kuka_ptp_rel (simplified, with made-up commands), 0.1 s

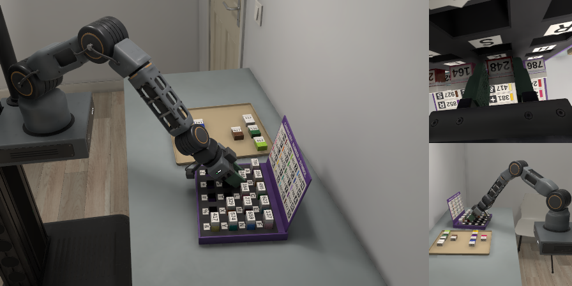R joints 34 53 87 88 19 -109, 614 -299 54, 68 -6 -73, 10 100 1, 33. Torso joints 525. Base. Camera 383 -1138 804, 15 79 -59, 98 -18 2

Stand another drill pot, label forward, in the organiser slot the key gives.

PTP_REL {A1 0.00, A2 0.03, A3 0.09, A4 0.83, A5 0.00, A6 -0.78}
GRIP(48.3)
